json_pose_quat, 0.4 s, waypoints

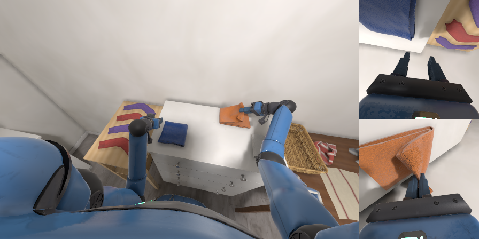R 714 -285 475, 38 65 -66, -17 75 64, 8. L 512 238 500, 75 0 -67, 0 100 0, 48. Base. Head 11 52. Camera 104 15 1059, 61 12 -78, 20 -98 0
{"right": {"position": [0.714, -0.285, 0.475], "rotation": [0.213, -0.012, 0.911, 0.354], "gripper": 0.008}, "left": {"position": [0.512, 0.238, 0.500], "rotation": [0.409, -0.003, 0.913, 0.000], "gripper": 0.048}, "base": [0.000, 0.000, 0.000], "head": [0.200, 0.900]}

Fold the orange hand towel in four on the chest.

{"right": {"position": [0.713, -0.312, 0.436], "rotation": [0.204, -0.013, 0.895, 0.397], "gripper": 0.005}}
